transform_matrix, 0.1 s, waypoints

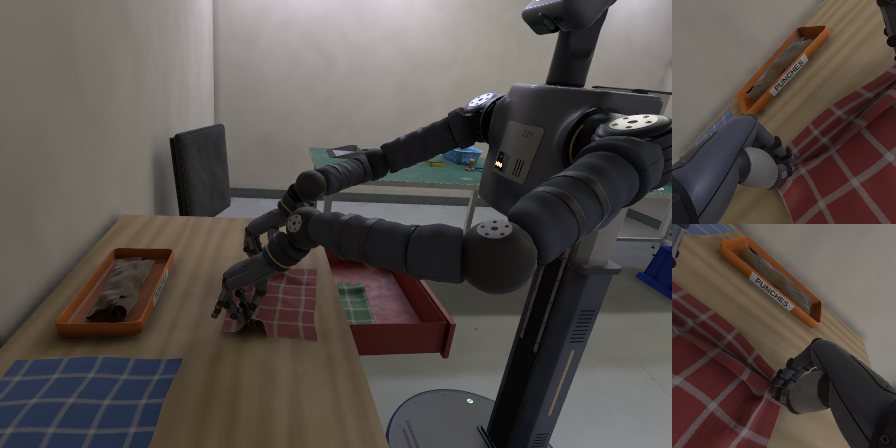R 642 -120 829, 3 0 -100, 100 -3 3, 0, tips 16 37 125, 22 51 126, 4 52 126, -13 47 122, -27 49 110. L 671 91 830, 3 -1 -100, -97 24 -3, 0, tips 15 -39 124, 21 -46 124, 3 -49 127, -12 -47 122, -28 -90 109. Base. Camera 650 769 1279, -19 -91 -36, -98 17 9
right matrix: 0.033 0.999 0.029 0.642 0.999 -0.033 -0.001 -0.120 0.000 0.029 -1.000 0.829; gripper: 0.000; thumb: 0.016 0.037 0.125; index: 0.022 0.051 0.126; middle: 0.004 0.052 0.126; ring: -0.013 0.047 0.122; little: -0.027 0.049 0.110
left matrix: -0.239 -0.971 0.029 0.671 -0.971 0.239 -0.010 0.091 0.003 -0.031 -1.000 0.830; gripper: 0.000; thumb: 0.015 -0.039 0.124; index: 0.021 -0.046 0.124; middle: 0.003 -0.049 0.127; ring: -0.012 -0.047 0.122; little: -0.028 -0.090 0.109
base: 0.000 0.000 0.000

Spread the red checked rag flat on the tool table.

right matrix: 0.033 0.999 0.026 0.646 0.999 -0.033 0.000 -0.121 0.001 0.026 -1.000 0.817; thumb: 0.016 0.053 0.119; index: 0.020 0.041 0.122; middle: 0.004 0.047 0.123
left matrix: -0.239 -0.971 0.012 0.675 -0.971 0.239 0.001 0.091 -0.003 -0.012 -1.000 0.818; thumb: 0.017 -0.055 0.118; index: 0.020 -0.039 0.121; middle: 0.004 -0.043 0.123; ring: -0.012 -0.048 0.122; little: -0.028 -0.091 0.109
